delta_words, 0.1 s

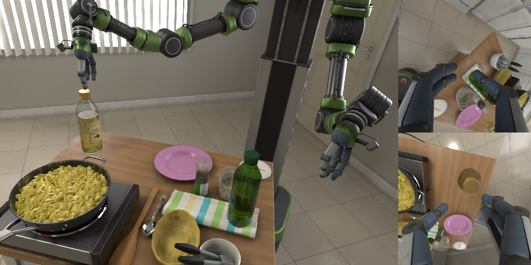R -370 412 989, 1 100 0, -8 0 100, 62, tips 0 -40 146, 12 39 146, -12 39 147. L 400 499 646, -27 91 -32, -77 -40 -50, 28, tips 0 23 145, 12 -22 147, -12 -22 147. Camera 725, 4 52 85, 100 -7 0

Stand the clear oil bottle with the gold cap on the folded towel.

R left 27 up 1 away 17 cw 1 open 1t500500500i500500500m500500500 L right 0t500501500i500501500m500500500
